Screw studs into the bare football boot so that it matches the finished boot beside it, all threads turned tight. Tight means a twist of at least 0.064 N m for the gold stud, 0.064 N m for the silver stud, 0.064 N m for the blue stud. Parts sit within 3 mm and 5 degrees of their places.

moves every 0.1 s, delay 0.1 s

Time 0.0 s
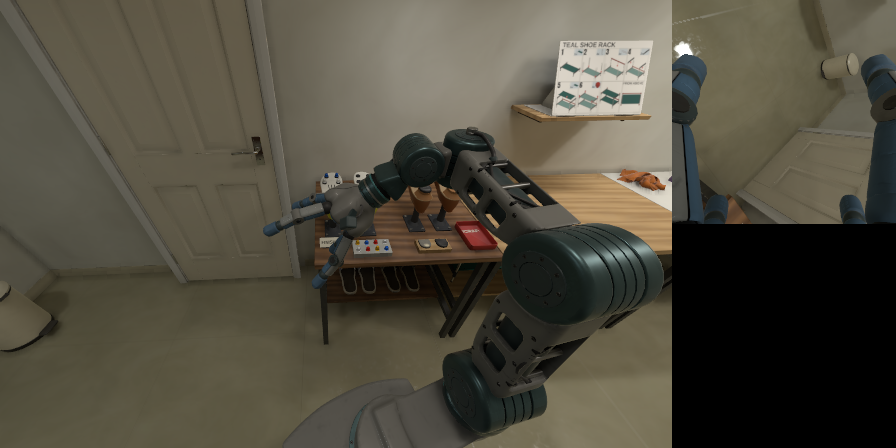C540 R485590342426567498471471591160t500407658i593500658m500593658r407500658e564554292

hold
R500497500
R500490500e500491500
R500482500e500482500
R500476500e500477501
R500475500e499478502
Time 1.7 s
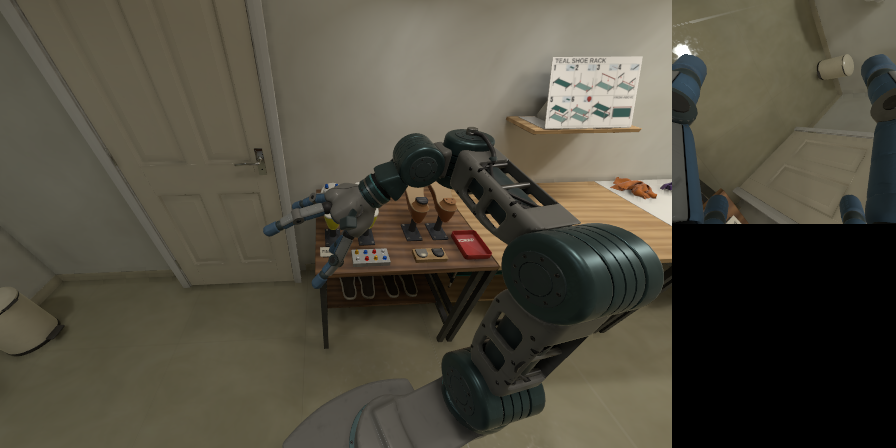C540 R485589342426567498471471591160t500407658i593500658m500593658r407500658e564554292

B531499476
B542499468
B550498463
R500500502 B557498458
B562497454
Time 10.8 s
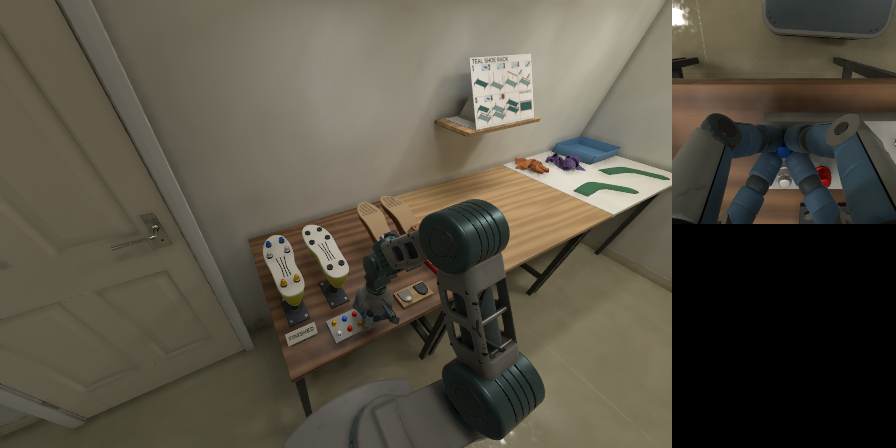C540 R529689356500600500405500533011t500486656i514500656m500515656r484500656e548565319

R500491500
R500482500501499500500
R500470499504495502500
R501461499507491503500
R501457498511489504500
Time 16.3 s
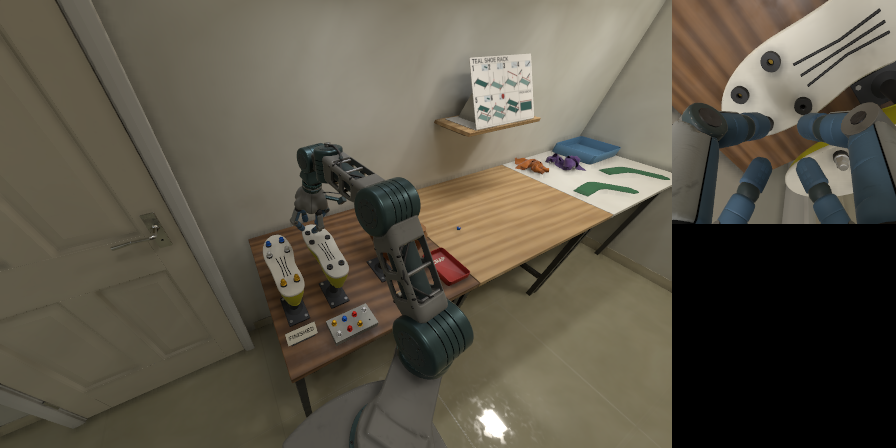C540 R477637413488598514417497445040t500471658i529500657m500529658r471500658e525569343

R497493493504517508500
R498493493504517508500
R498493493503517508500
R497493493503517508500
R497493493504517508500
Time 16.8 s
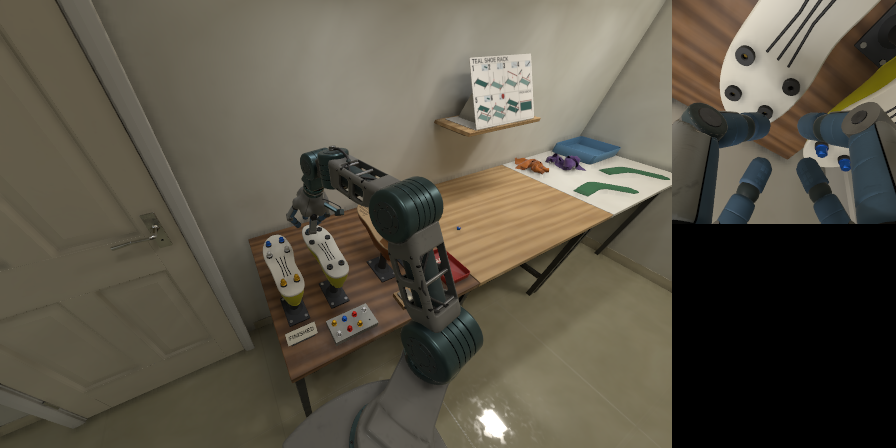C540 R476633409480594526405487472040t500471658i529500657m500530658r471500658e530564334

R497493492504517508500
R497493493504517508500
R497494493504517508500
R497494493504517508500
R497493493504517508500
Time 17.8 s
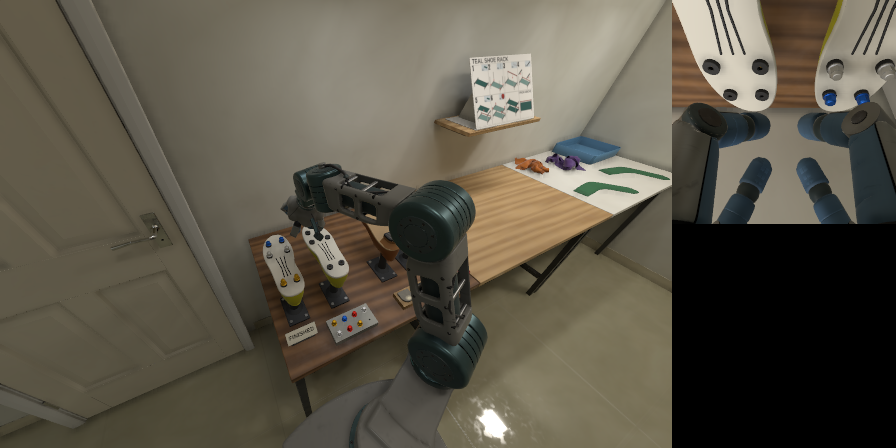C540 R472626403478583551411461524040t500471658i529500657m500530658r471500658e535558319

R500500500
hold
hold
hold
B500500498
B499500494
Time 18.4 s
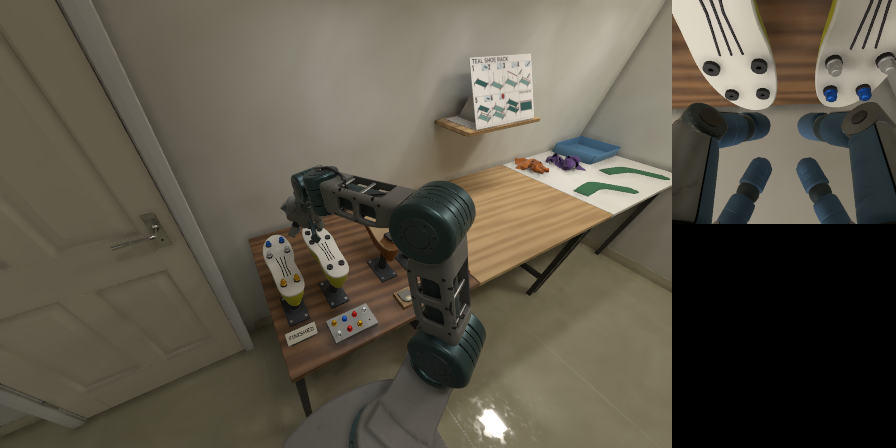C540 R472626403479582553412460527040t500471658i529500657m500530658r471500658e535558319

B497500486
B496500478
R501499500 B495500471
B494500465
R501500500 B493500459
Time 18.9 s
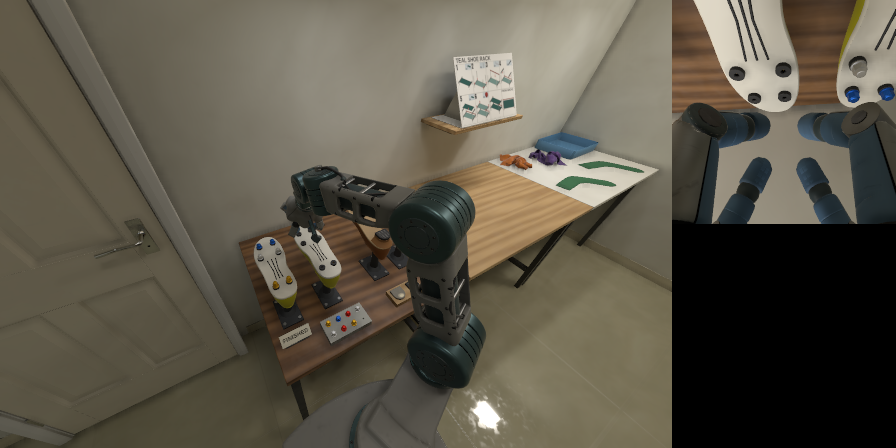C540 R472626403479582552412460527040t500471658i529500657m500530658r471500658e535558319

B492500452
R501500500 B491501447
B490501441
B489501437
B488501433
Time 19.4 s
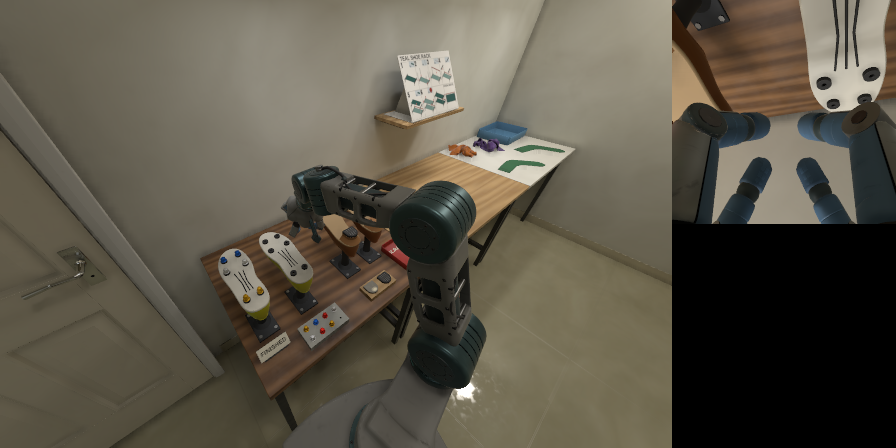C540 R473626403479582553412460527040t500471658i529500657m500530658r471500658e535558318

R500500500 B487501429
B486501425
R501500500 B486501421
B486501419
B486501417
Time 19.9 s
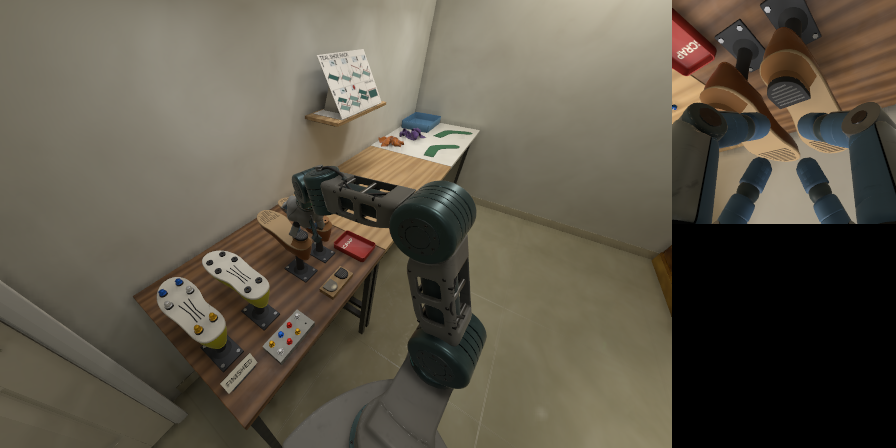C540 R473626403479582552412460527040t500471658i529500657m500530658r471500658e535558319

B485501417
B485501416
B485501416
B485501416
B486501418
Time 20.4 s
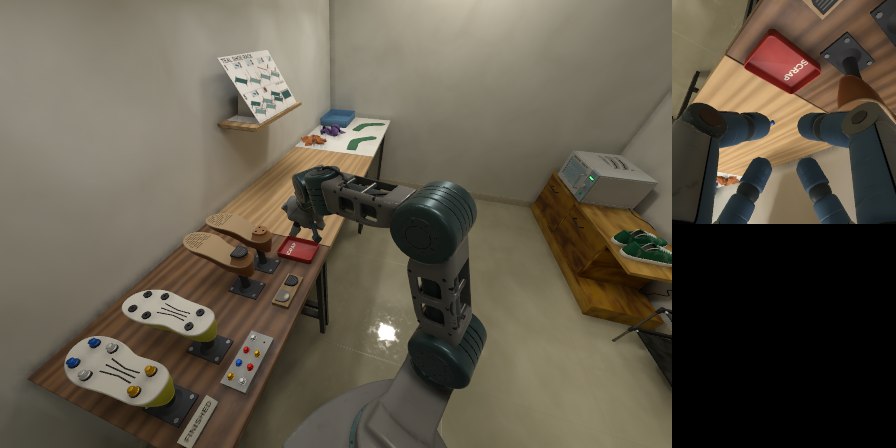C540 R473626403479582552412460527040t500471658i529500657m500530658r471500658e535558318

B486501420
B486501422
B487501425
B488501429
B488501434
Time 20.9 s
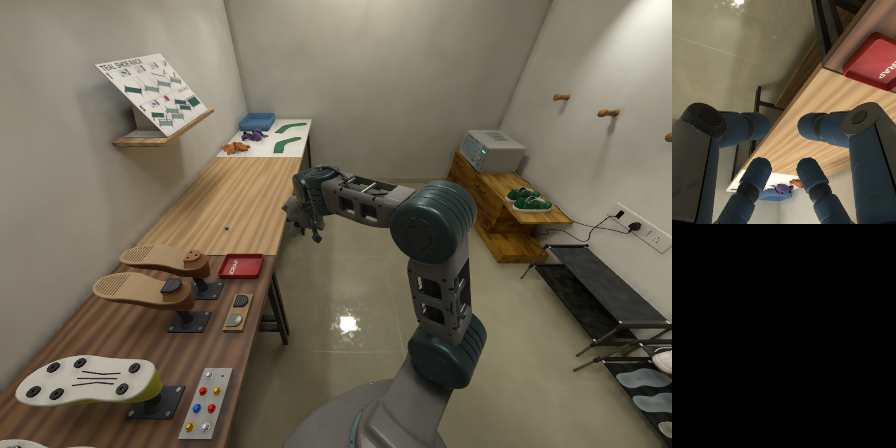C540 R473626403479582552412460527040t500471658i529500657m500530658r471500658e535558319

B489501439
B490501444
R499500500 B491501449
R499500500 B492501455
B493501462
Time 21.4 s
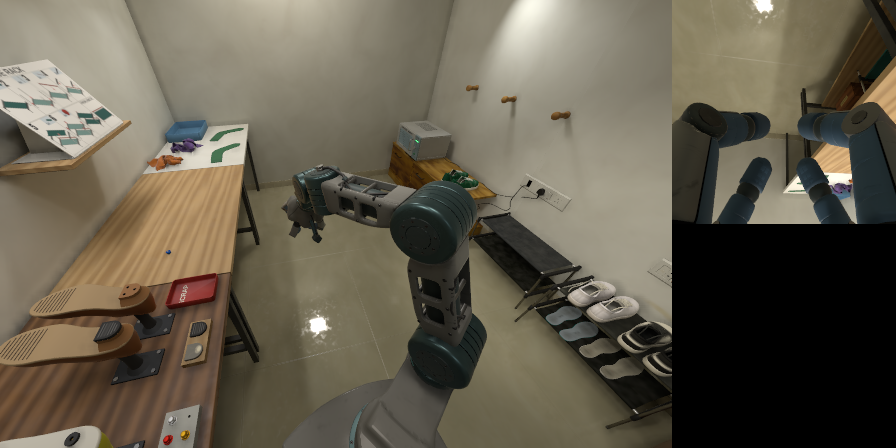C540 R473626403479582552412460527040t500471658i529500657m500530658r471500658e535558318

R499500500 B494501469
B496501475
B497501481
R499500500 B498501488
hold
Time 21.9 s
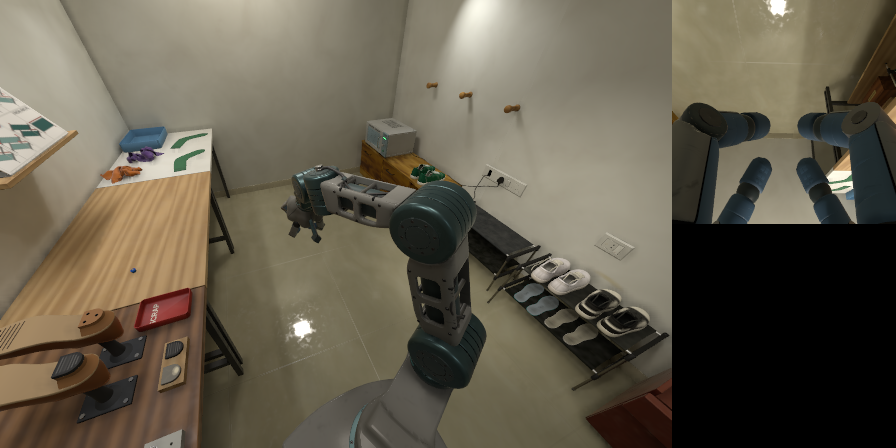C540 R473626403479582552412460527040t500471658i529500657m500530658r471500658e535558318

R499500500 B504501500
B510501500
B518501499
B525501497
B532500495
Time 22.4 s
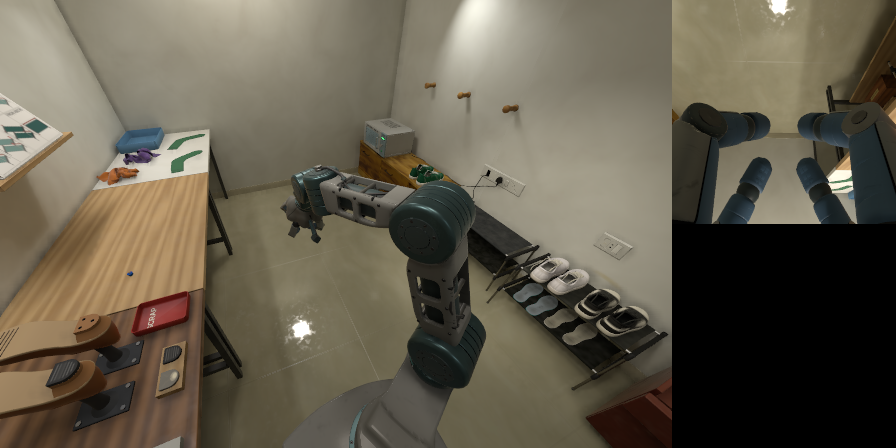C540 R472626403479582553412460527040t500471658i529500657m500530658r471500658e535558319

B539500494
B545500495
B550500496
B555500495
B560499495
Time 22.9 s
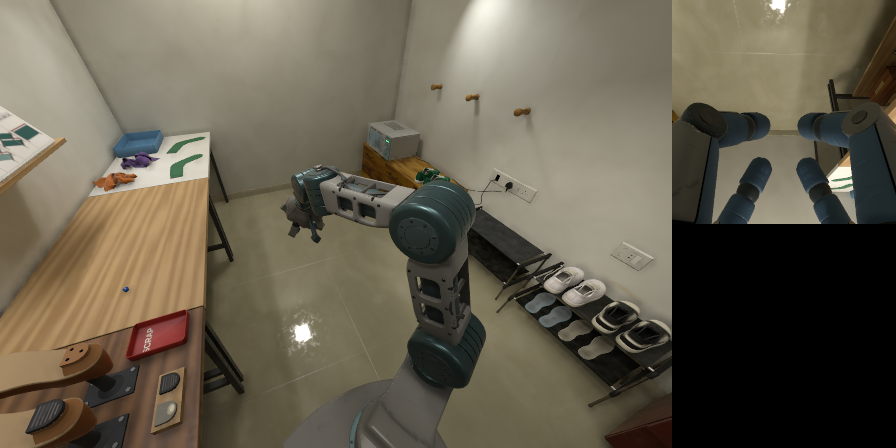C540 R472626403479582553412460527040t500471658i529500657m500530658r471500658e535558319

B563499495
B566499497
B569499498
B571499498
B572499499
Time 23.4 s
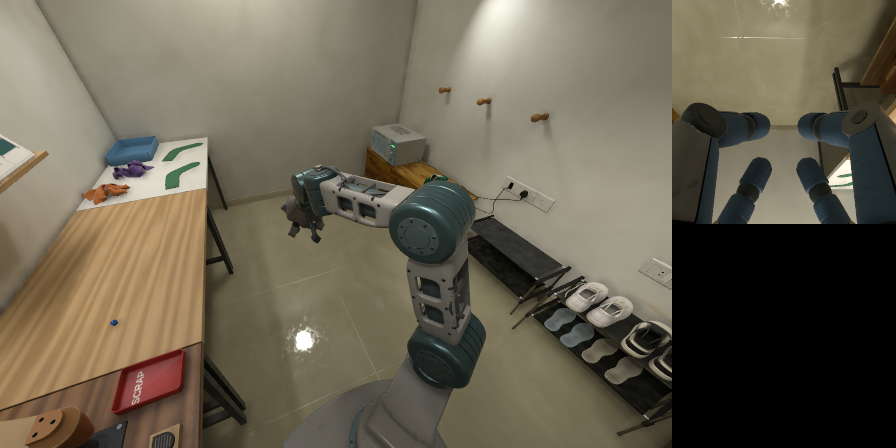C540 R472626403479582553412460527040t500471658i529500657m500530658r471500658e535558319

B572499500
B571499500
B569500500
B567500501
B564500500
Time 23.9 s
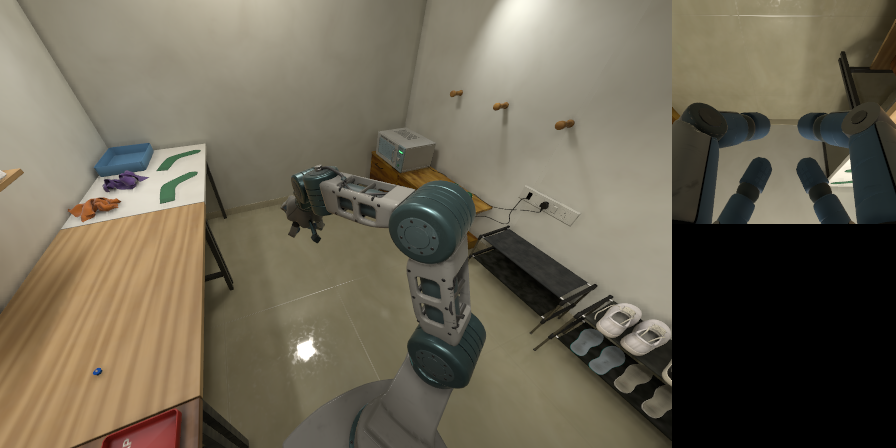C540 R472626403479582552412460527040t500471658i529500657m500530658r471500658e535558318

B560500500
B556500500
B551500500
B546500499
B540500499
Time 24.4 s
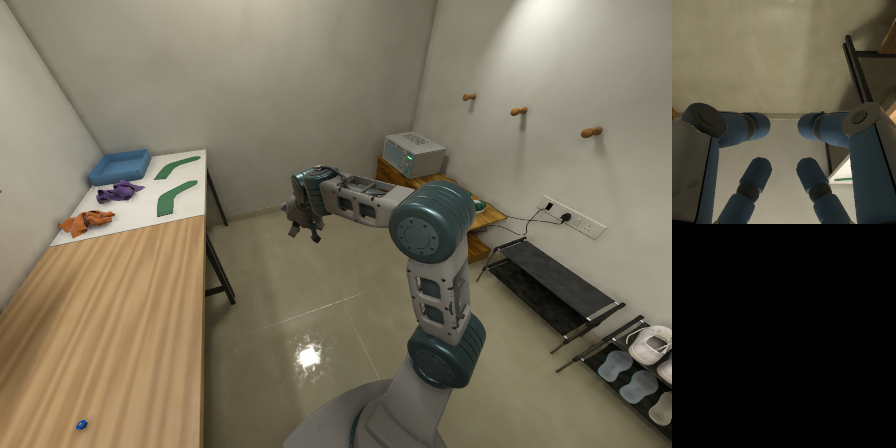C540 R472626403479582552412460527040t500471658i529500657m500530658r471500658e535558318

B533500500
B526500500
B519500500
B512500500
hold
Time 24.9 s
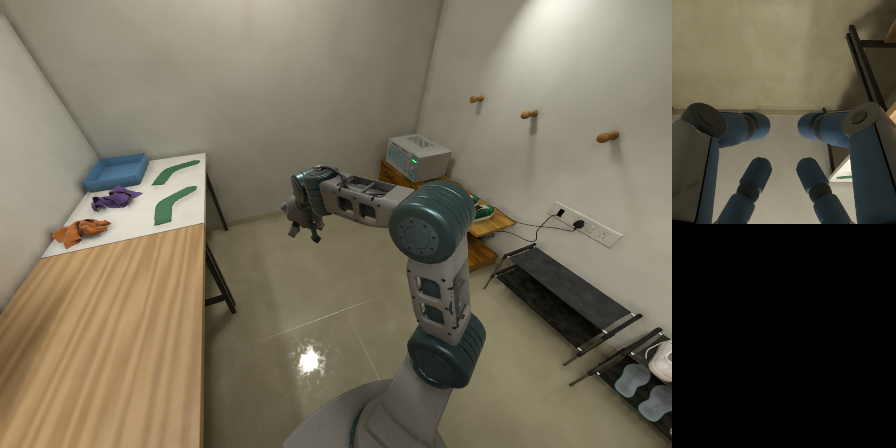C540 R472626403479583552412460527040t500471658i529500657m500530658r471500658e535558318

B501500505
B501500513
B503500523
R498501500 B504500532
B505500540
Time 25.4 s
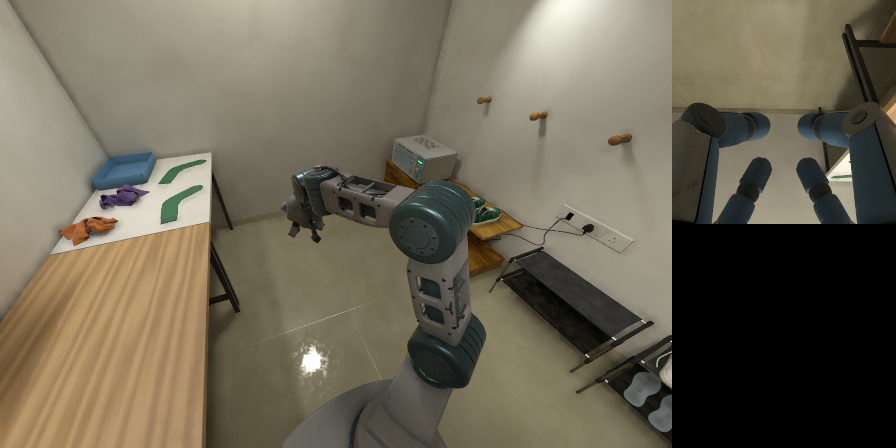C540 R472626403479582552412460527040t500471658i529500657m500530658r471500658e535558319

B505500547
B506500554
B507500560
R499500499 B508500566
B509500571
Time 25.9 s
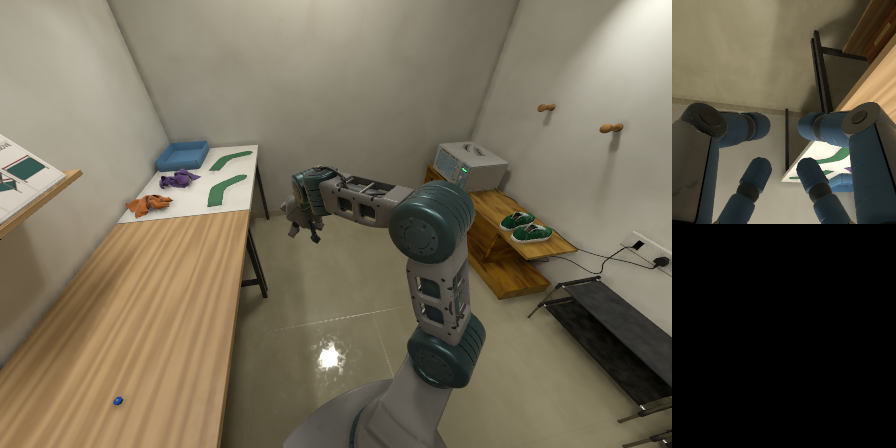C540 R472626403479582552412460527040t500471658i529500657m500530658r471500658e535558319

B509500575
B510500578
R500499500 B510500581
B510500583
R499500500500499500500 B510501584
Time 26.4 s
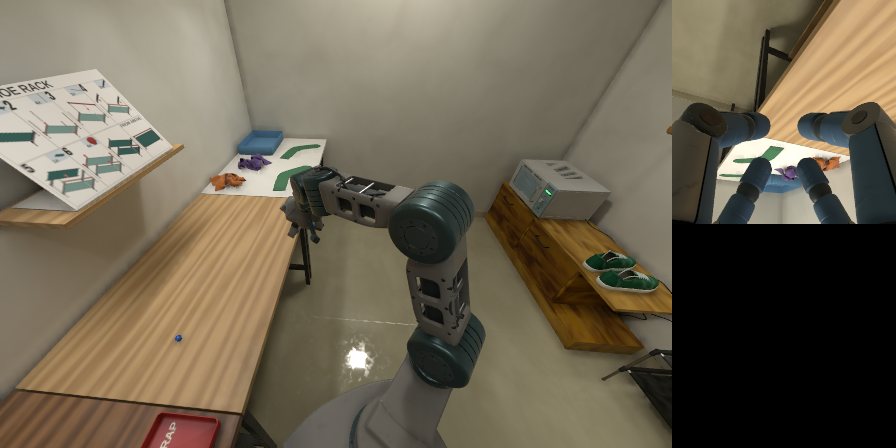C540 R472626402479582552412460527040t500471658i529500657m500530658r471500658e535558319

B510501583
B510501580
B510501577
B509500574
R501500500 B508500570
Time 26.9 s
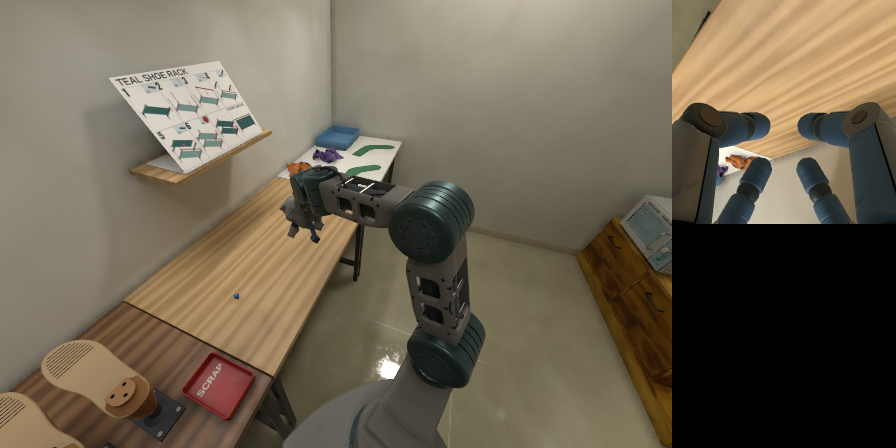C540 R472626403478582552412460526040t500471658i529500657m500530658r471500658e535558319

B508500564
B507500558
B506500551
B506500543
R501499500 B505500534
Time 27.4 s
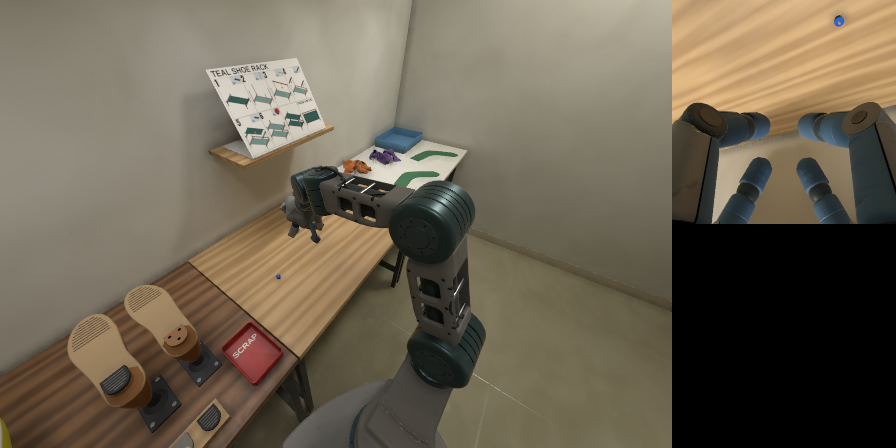C540 R472626403478583552412460526040t500471658i529500657m500530658r471500658e535558319

R501500501 B503500526
R501500500500501501500 B502500518
R501500500 B501500509
R501500501
hold
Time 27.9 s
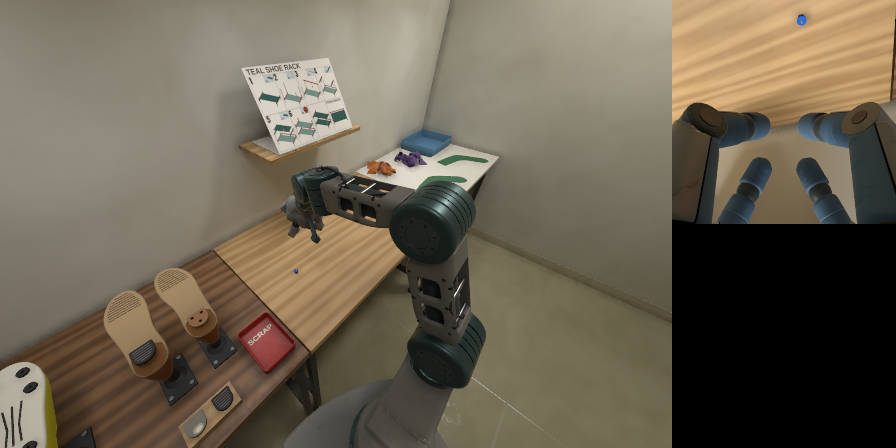C540 R472626403478582552413460527040t500471658i529500657m500530658r471500658e535558319

hold
hold
R498508501498500499500 B500500500
R497517503495500498500
R493529506492500497500
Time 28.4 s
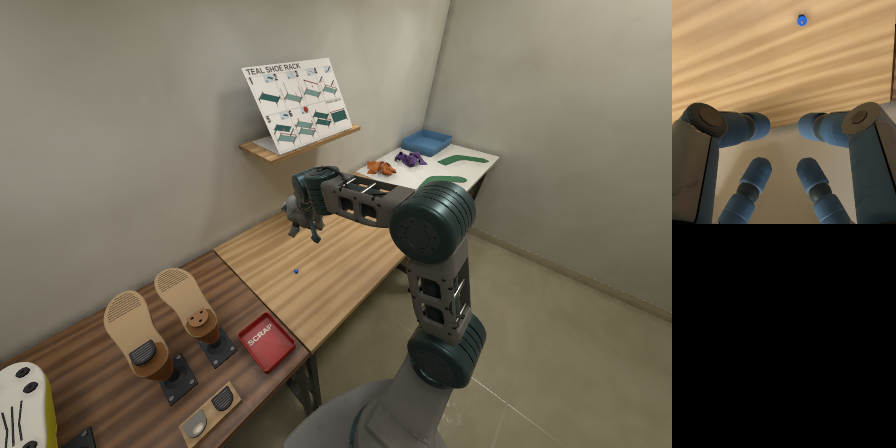C540 R472627403479583552412460527040t500471658i529500657m500530658r471500658e535558319

R491537508489500496500
R490544508487500494500
R490548509486500494500
R489549509486500494500
R490549509486500495500
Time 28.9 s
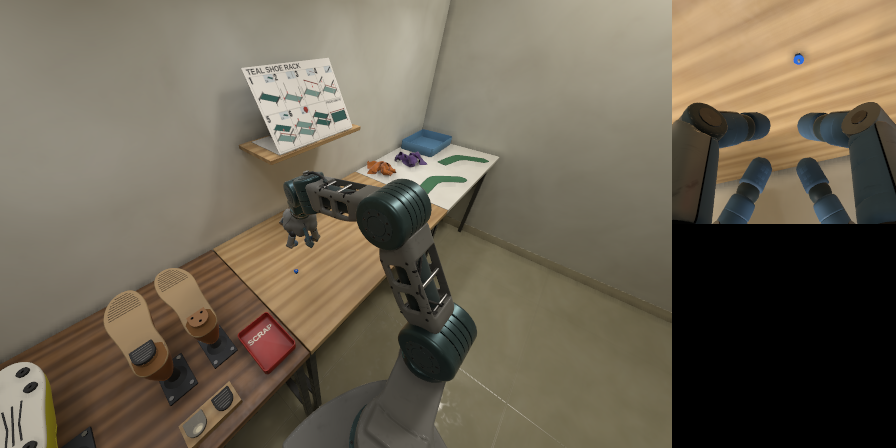C540 R468647406486593534410474534040t500471658i529500657m500530658r471500658e523565333

R489549509486499495500
R490548509486499494500e471536537
R490545508487500495500
R491540507488500496500
R494530506492500497500
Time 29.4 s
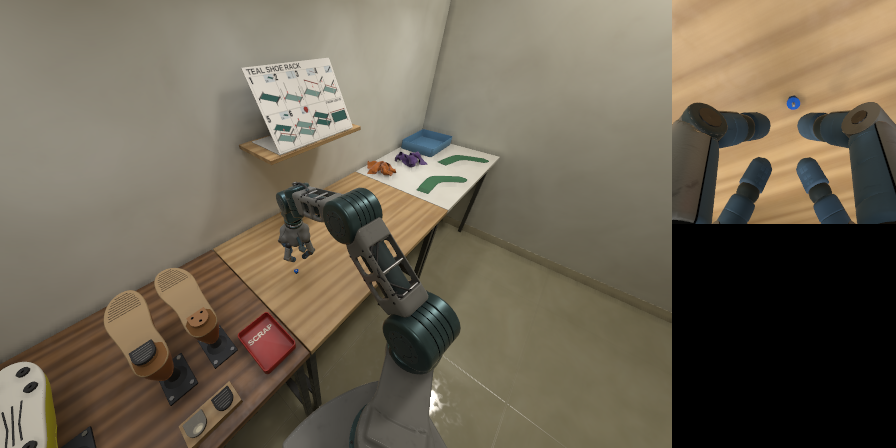C540 R463672410496600509408493538040t500471658i529500657m500530658r471500658e508581351

R496520504495500498500
R498509501498500499500
hold
hold
R500499500
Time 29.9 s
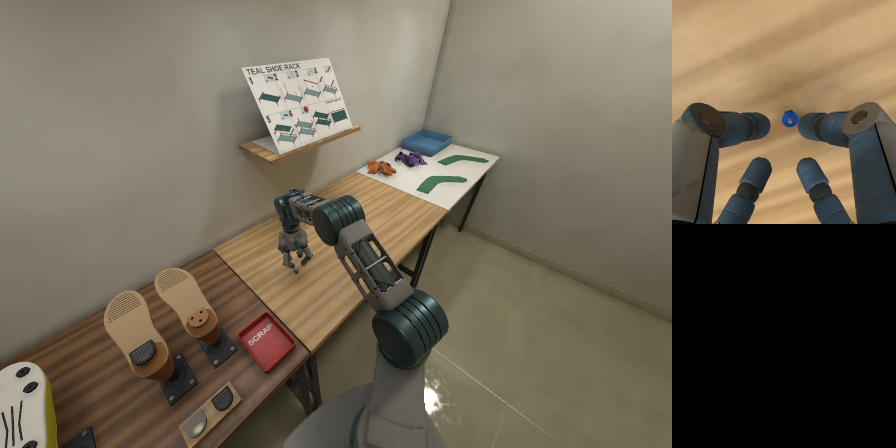C540 R461681411500600500408500538040t500471658i529500657m500530658r471500658e502589358

hold
R500504500
R500510501
R499516501
R499519501
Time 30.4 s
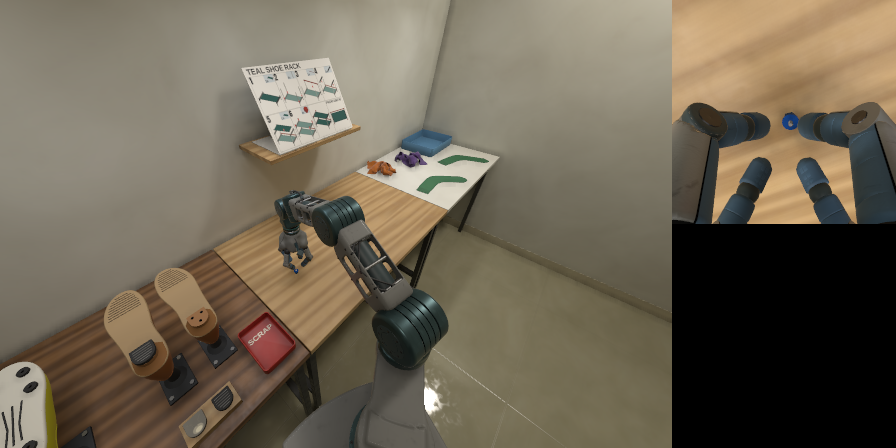C540 R461684412500600500408500538040t500471658i529500657m500530658r471500658e501590359

R499518500
R500514501
R500511500
R500510500
R500509500
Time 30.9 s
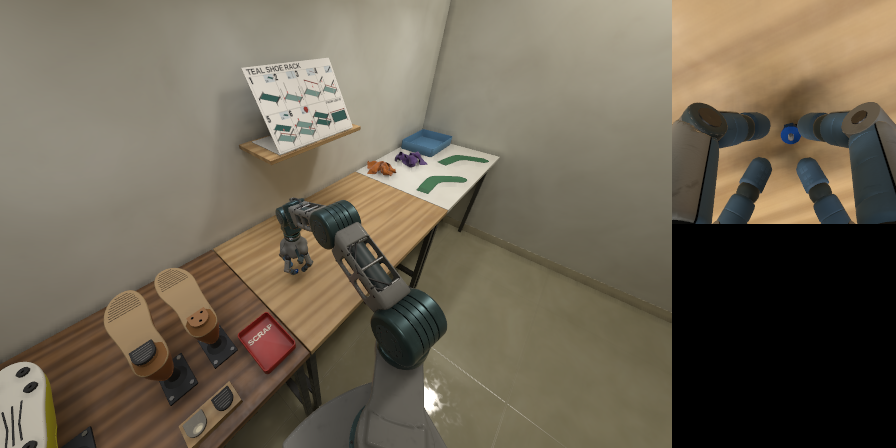C540 R461692412500600500408500538040t500471658i529500657m500530658r471500658e500594360

R500509500
R501506501
R501502503
R502498505
R502497504
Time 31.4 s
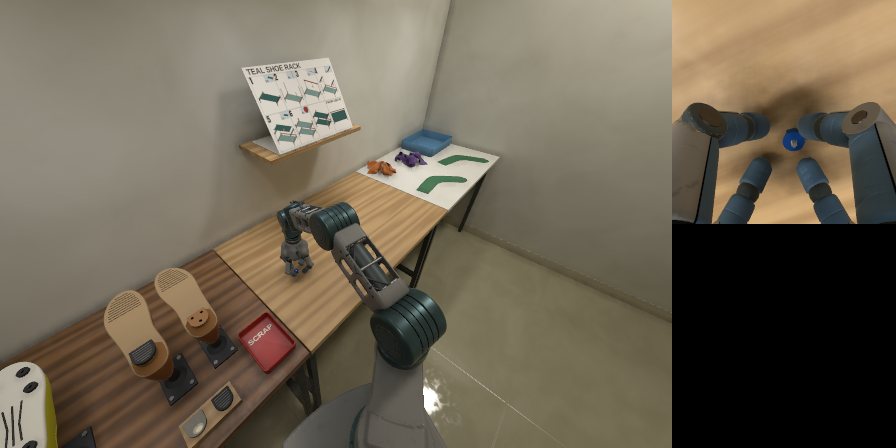C540 R461695413500600500408500538040t500471658i529500657m500530658r471500658e499596361

R502496504
R502495504
R502495505
R501496505
R501496505
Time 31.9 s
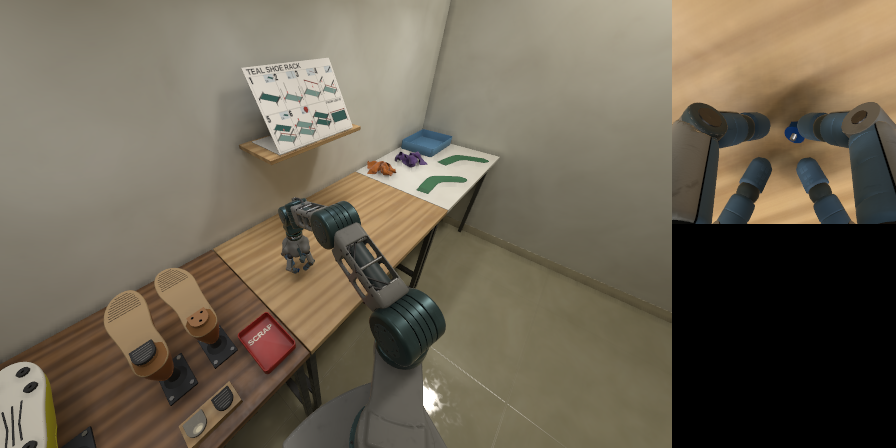C540 R462693415500600500408500538040t500471658i529500657m500530658r471500658e500596362

R502497505
R503497505
R503498506
R502499506
R503500506
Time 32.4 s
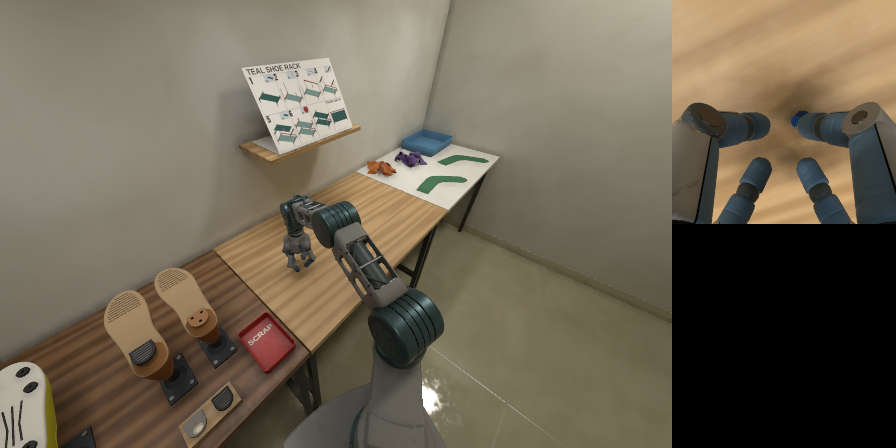C540 R463691418500600500408500538040t500471658i529500657m500530658r471500658e500596363

R502498504
R501492501
R498486496
R495481488e503490491
R493480485e502487489
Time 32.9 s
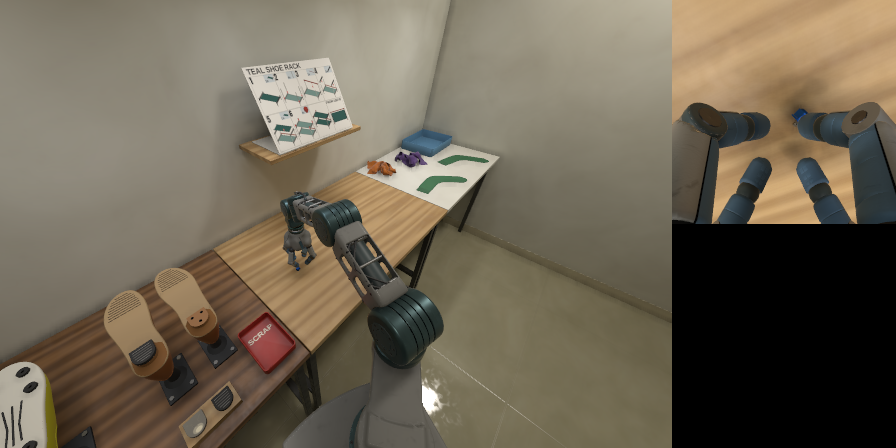C540 R463687418500600500408500538040t500471658i529500657m500530658r471500658e501595363

R495483486
R496489491
R498495495
hold
hold
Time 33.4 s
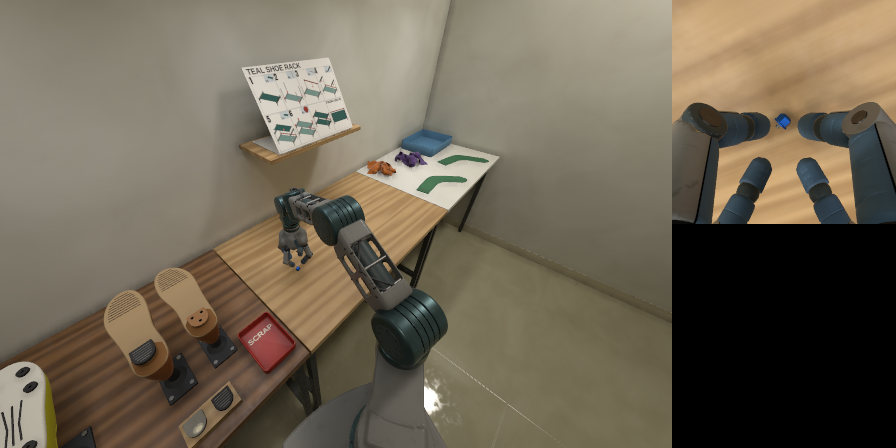C540 R461681413500600500408500538040t500471658i529500657m500530658r471500658e501590359

hold
R504502509
R507504517
R508505519
R506505514
R504505508
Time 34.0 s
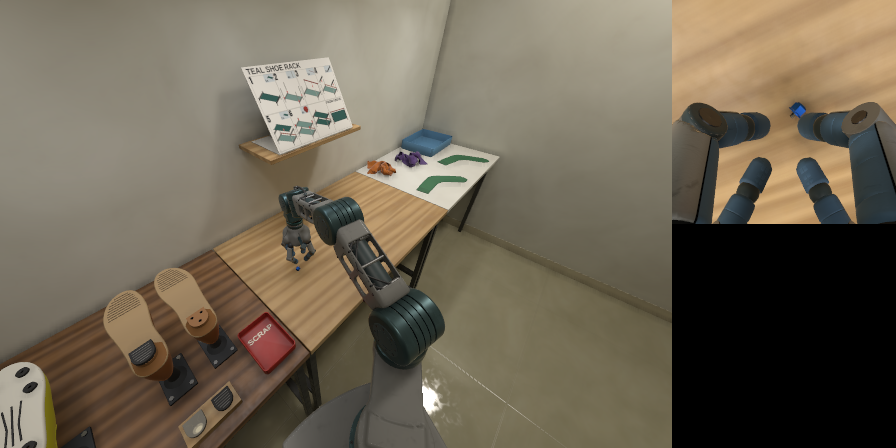C540 R464683419500600500408500538040t500471658i529500657m500530658r471500658e502593362

R502506504
R500506501
R499506500
R500506499
R500505500
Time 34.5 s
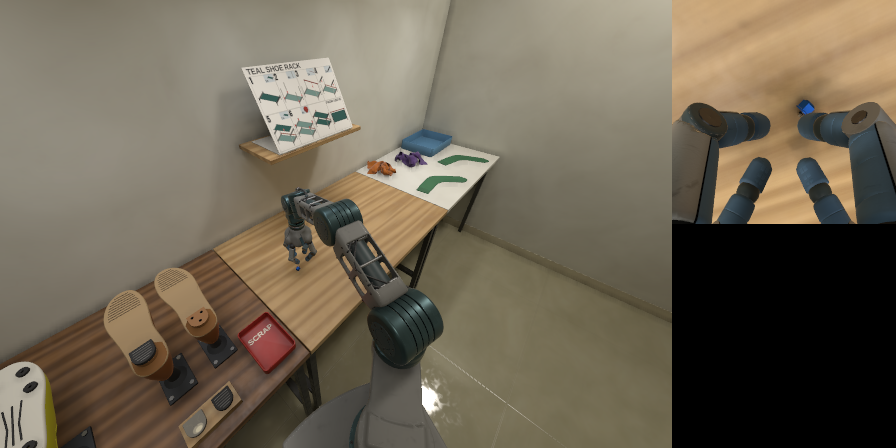C540 R464686420500600500408500538040t500471658i529500657m500530658r471500658e501595364

R500505500
R500505500
R500506500
R500506500
R500506500
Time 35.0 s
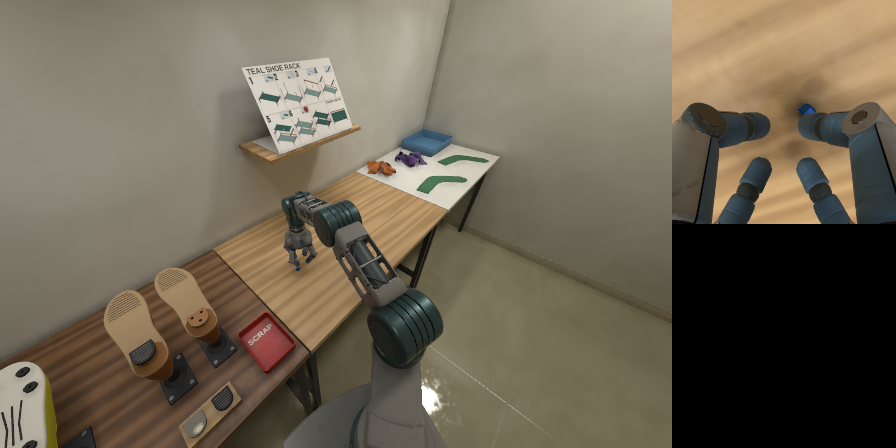C540 R464689420500600500408500538040t500471658i529500657m500530658r471500658e501596364

R500506500
R500506500
R500505500
R500503501
R501501501
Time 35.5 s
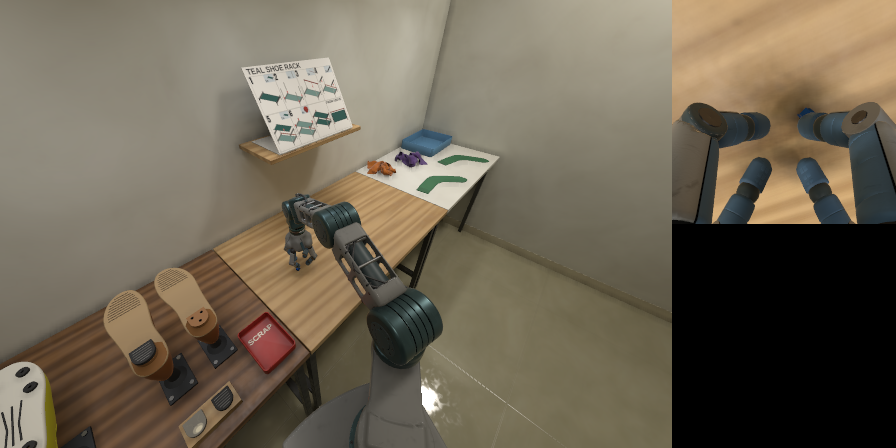C540 R464691420500600500408500538040t500471658i529500657m500530658r471500658e500598365

R501500502
R501500502
R502500503
R502500503
R502500503i501500501
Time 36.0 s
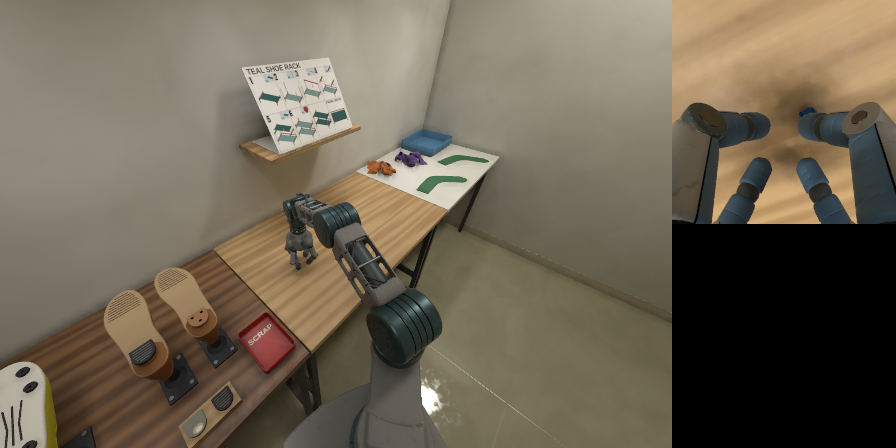C540 R465691422500600500408500538040t500471658i529500657m500530658r471500658e501598365

R501501503
R501501503
R502501503
R502501503
R501502503i502500501
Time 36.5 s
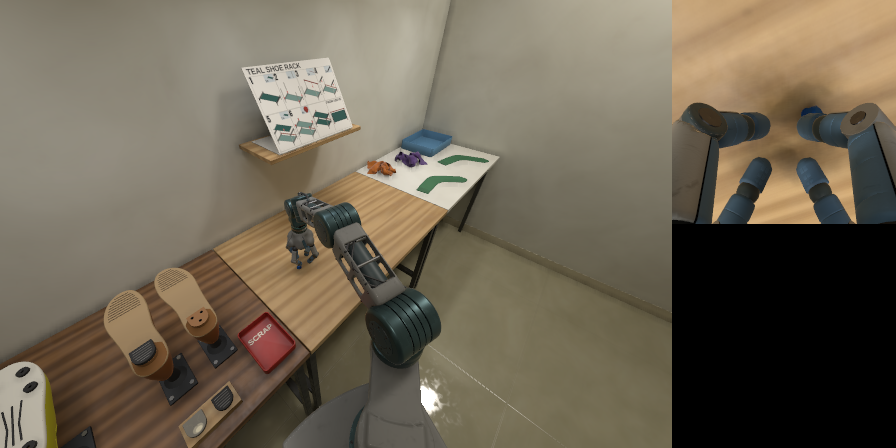C540 R466691423500600500408500538040t500471658i529500657m500530658r471500658e501599366

R501502503
R501502503
R502502503
R501501503i502500500
R500497502
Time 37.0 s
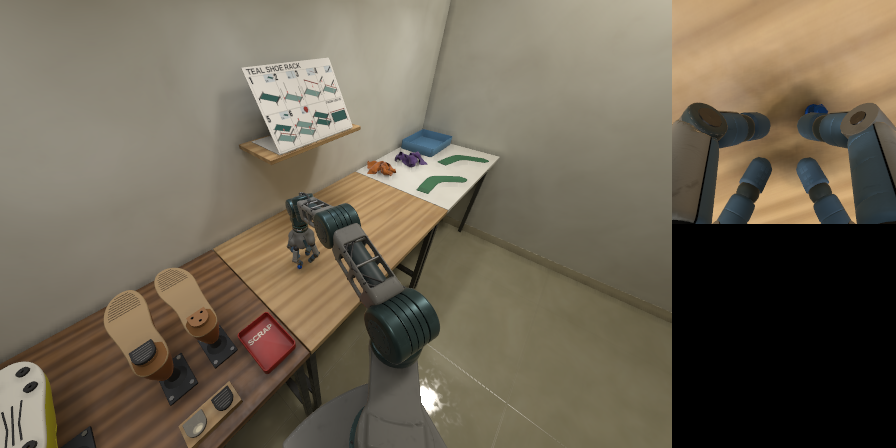C540 R466692425500600500408500538040t500471658i529500658m500530658r471500658e501601367

R500492501
R500485500
R500480498i499500500
R496478489
R492481480e503484487
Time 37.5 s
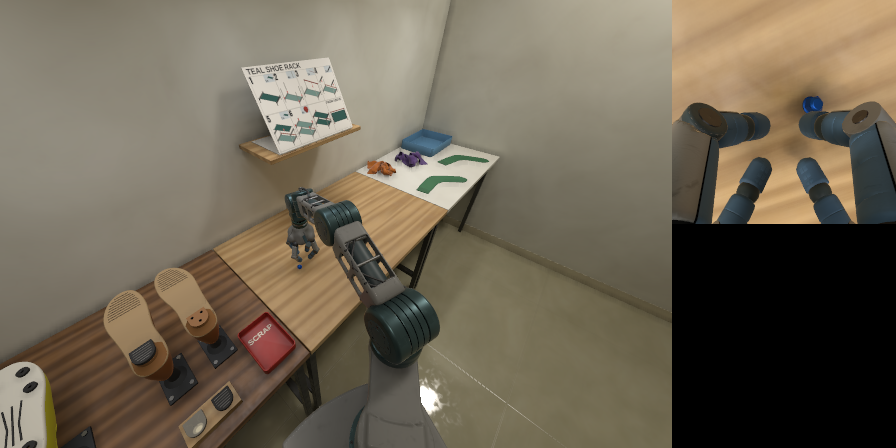C540 R466686424500600500408500538040t500471658i530500658m500530658r471500658e501598366

R491487479
R494494484
R497498492
hold
hold
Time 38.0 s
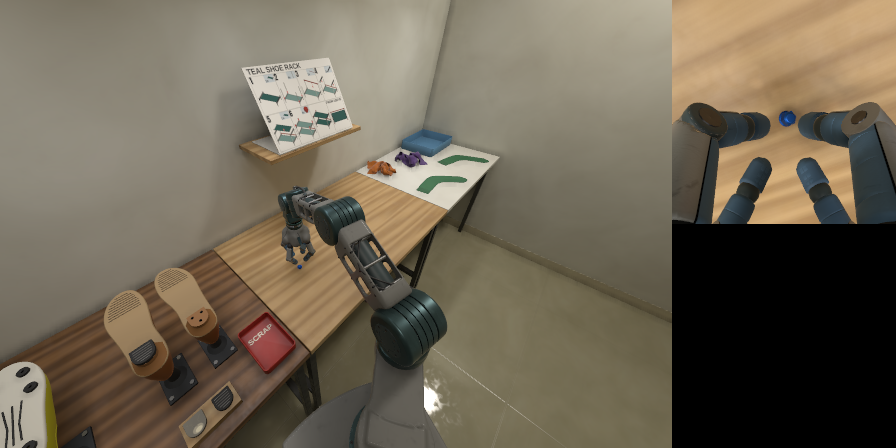C540 R463681417500600500408500538040t500471658i530500658m500530658r471500658e502592361

R500500500
hold
R499504500500501500500t500503499i496500499m500496499r504500499
R499513499500504500500t500506498i491500497m500491497r509500497
R499519498500506500500t500503499i497500499m500496499r504500499
R499520498500506500500t500505498i493500497m500493497r507500497
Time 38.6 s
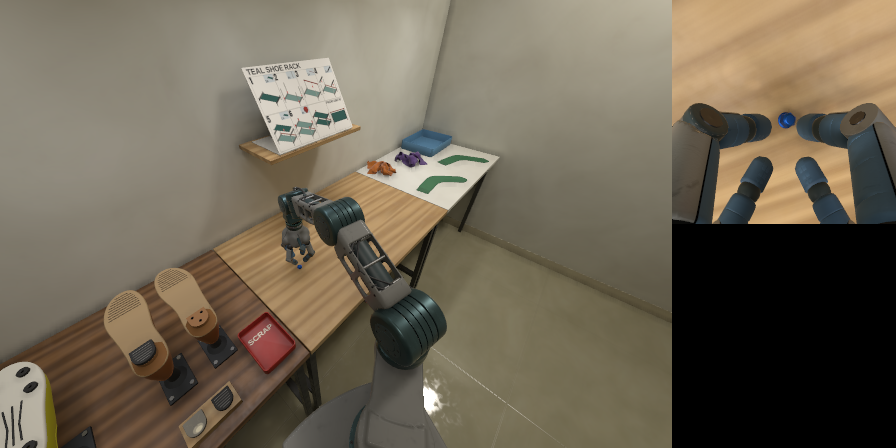C540 R463683417500600500409500540034t500473657i527500657m500526657r474500657e502593361

R499518499500504500500t500499501i502500501m500503501r497500501
R500516500t500498501
R500514500m500504502
R500511500i502500501r498500501
R500509500
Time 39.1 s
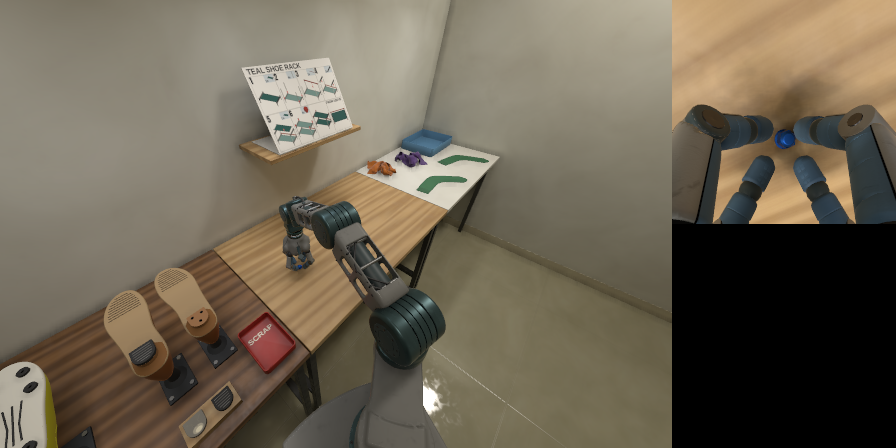C540 R463693416500600500411500546033t500474657i525500657m500526657r474500657e500597363

hold
hold
hold
hold
Rt500505500i495500500m500494500r506500500
Rt500511500i489500500m500488500r512500500
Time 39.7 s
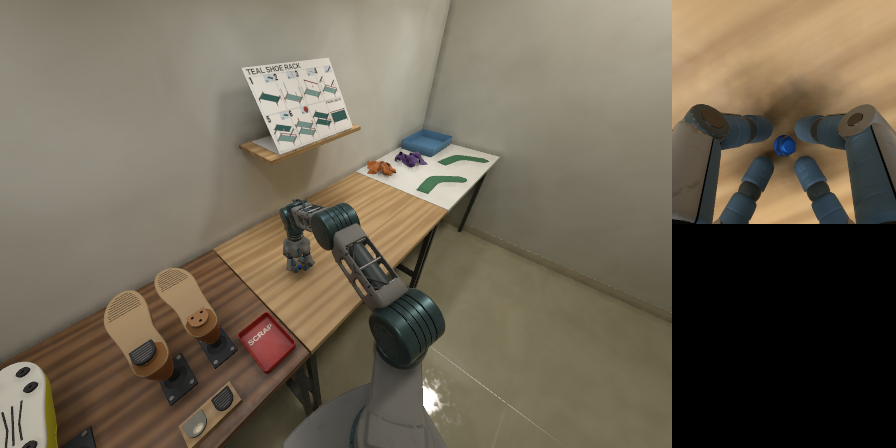C540 R462695416500600500411500546034t500474657i526500657m500527657r474500657e500598363

Rt500512500i489500500m500488500r512500500
Ri492500500
Rt500502499i496500498m500496498r504500498
Rt500502497i493500495m500493495r507500495
hold
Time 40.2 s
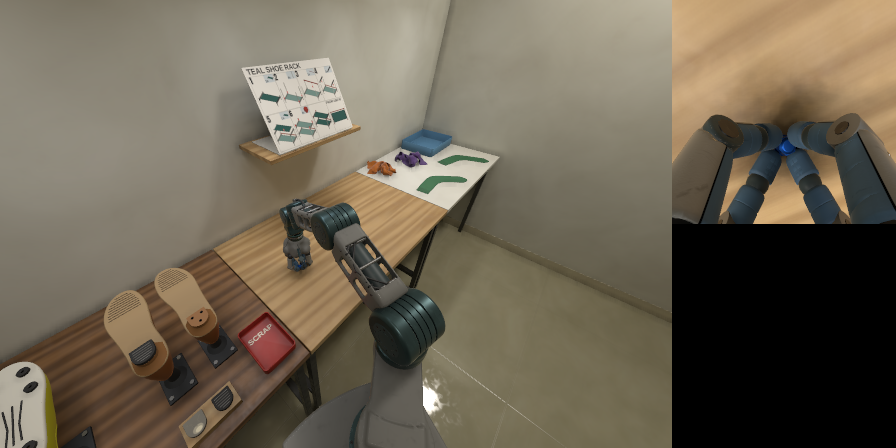C540 R462695416500600500411500546013t500484657i518500658m500516658r483500658e500598363

Ri494500497m500495497r506500497
Rt500502499r504500498
R500497500
R500495500
hold
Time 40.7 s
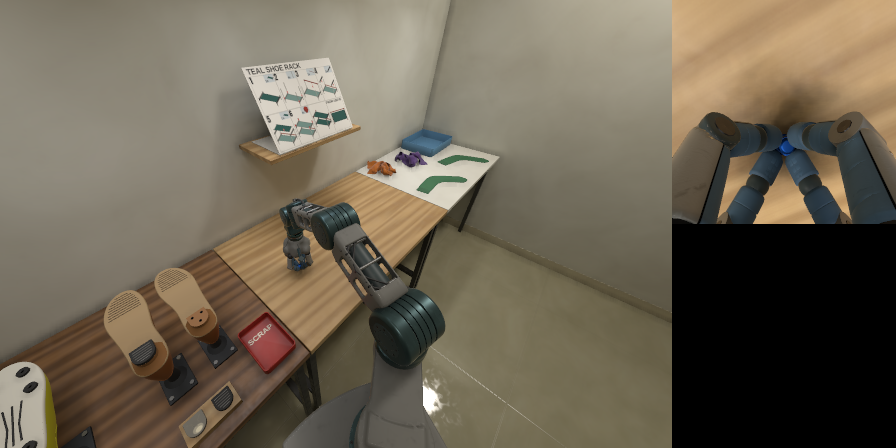C540 R462694416500600500411500546012t500484656i517500657m500515656r485500656e500597363

hold
Ri493500497
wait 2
R500493500
R500486500m501496498
R500484500m501496498
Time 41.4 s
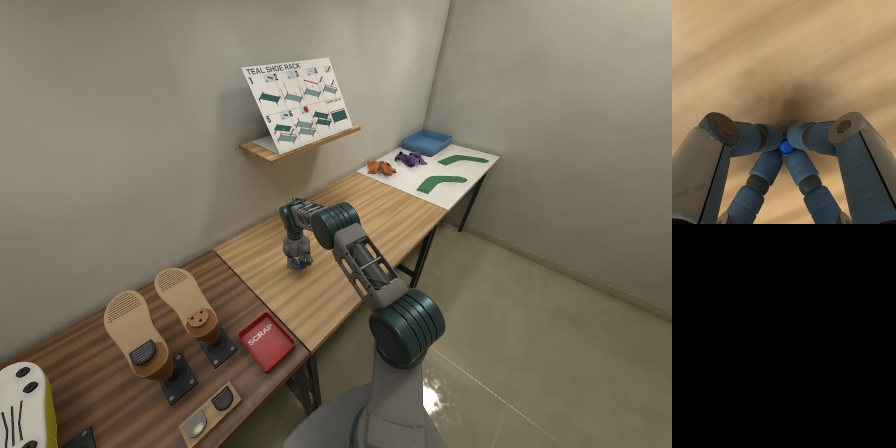C540 R463693416500600500411500546012t500484656i517500657m500515656r485500656e500596363

R500487500m501496498
R500493500m501496498
Rm501496498r503499498
Rm501496498r503499498
Rm501496498r503499498
